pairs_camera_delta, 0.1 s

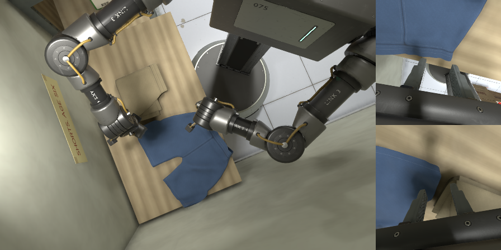R -210 10 1120, 0 8 100, -85 -53 4, 44. L 71 -32 1125, -1 7 100, -42 -90 6, 45. Base. Camera 1226, 0 -7 -100

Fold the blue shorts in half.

R: position x=-2 y=-3 z=+1 rotation rx=+0.0 ry=+0.1 rz=+0.4 | L: position x=-3 y=-2 z=-1 rotation rx=+0.0 ry=+0.2 rz=+0.3 | base forward=+0 left=+0 turn_left=+0.0
